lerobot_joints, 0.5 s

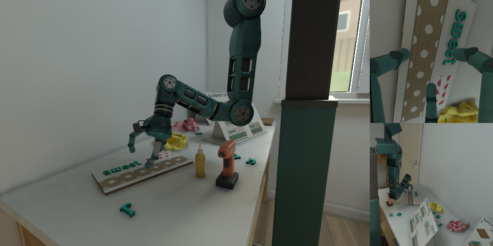R joints -46 -4 123 25 -105 76, 313 253 72, 47 14 -87, 79 -50 35, 75, tips 0 -46 152, 40 23 152, -40 23 152. Torso joints 711. Base. Camera -142 619 287, 60 -78 -19, -80 -61 -3
{"j1.pos": -45.6, "j2.pos": -3.8, "j3.pos": 122.6, "j4.pos": 25.0, "j5.pos": -104.6, "j6.pos": 76.1, "grip.pos": 51, "thumb_x.pos": 0.0, "thumb_y.pos": -45.9, "thumb_z.pos": 152.1, "index_x.pos": 39.8, "index_y.pos": 23.0, "index_z.pos": 152.1, "middle_x.pos": -39.8, "middle_y.pos": 23.0, "middle_z.pos": 152.1, "t1.pos": 710.8, "forward.pos": 0.0, "left.pos": 0.0, "turn_left.pos": 0.0}

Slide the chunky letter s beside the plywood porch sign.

{"j1.pos": -31.4, "j2.pos": -10.5, "j3.pos": 128.9, "j4.pos": 7.0, "j5.pos": -111.0, "j6.pos": 34.3, "grip.pos": 51, "thumb_x.pos": 0.0, "thumb_y.pos": -45.4, "thumb_z.pos": 151.5, "index_x.pos": 39.8, "index_y.pos": 22.8, "index_z.pos": 152.1, "middle_x.pos": -39.8, "middle_y.pos": 22.7, "middle_z.pos": 152.2, "t1.pos": 710.8, "forward.pos": -0.2, "left.pos": 0.0, "turn_left.pos": 0.0}
